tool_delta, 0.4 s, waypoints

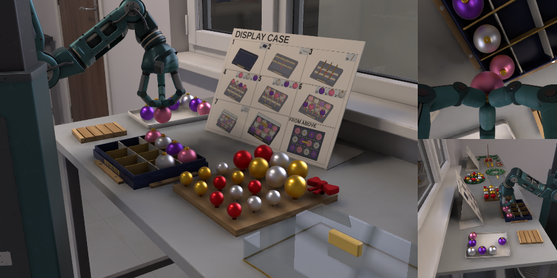R -129 339 1233, -1 100 0, -90 -1 43, 5, tips 0 -11 136, 9 5 136, -10 6 136. Base. Camera 449, -1 33 94, 100 3 0

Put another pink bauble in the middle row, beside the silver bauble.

R615460508500501503495t500504497i494496496m506496495 B500500500
